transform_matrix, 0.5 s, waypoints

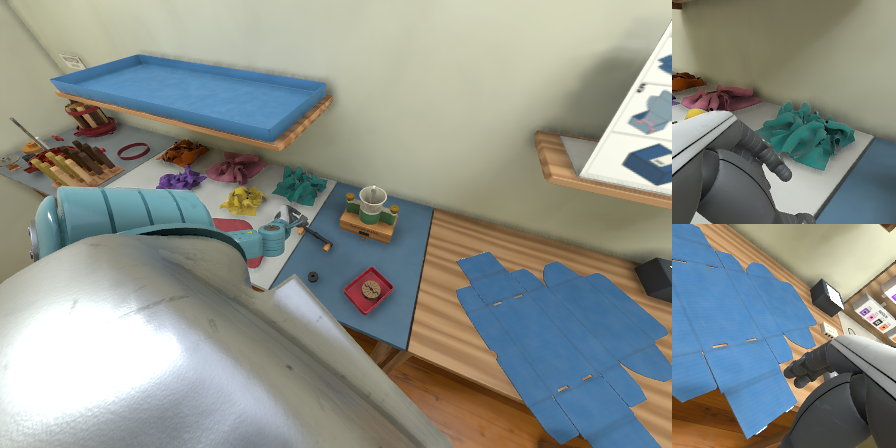R 385 -397 155, 0 0 -100, 100 0 0, 96, tips 15 -12 123, 21 106 124, 4 106 125. L 349 517 111, 68 1 -73, -11 -99 -11, 22, tips 15 -21 124, 16 -72 125, 6 -44 74. Base. Head 47 50. Camera 83 56 697, 44 47 -77, 73 -68 0
right matrix: 0.000 1.000 -0.001 0.385 1.000 0.000 -0.001 -0.397 -0.001 -0.001 -1.000 0.155; gripper: 0.096; thumb: 0.015 -0.012 0.123; index: 0.021 0.106 0.124; middle: 0.004 0.106 0.125
left matrix: 0.720 -0.112 0.685 0.349 -0.159 -0.987 0.006 0.517 0.675 -0.114 -0.729 0.111; gripper: 0.022; thumb: 0.015 -0.021 0.124; index: 0.016 -0.072 0.125; middle: 0.006 -0.044 0.074
base: 0.000 0.000 0.000
head: 0.819 0.873

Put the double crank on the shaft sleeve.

right matrix: 0.000 1.000 -0.001 0.385 1.000 0.000 -0.001 -0.398 -0.001 -0.001 -1.000 0.155
left matrix: 0.567 0.169 0.806 0.316 0.099 -0.986 0.138 0.539 0.818 0.002 -0.575 0.035
head: 0.816 0.872
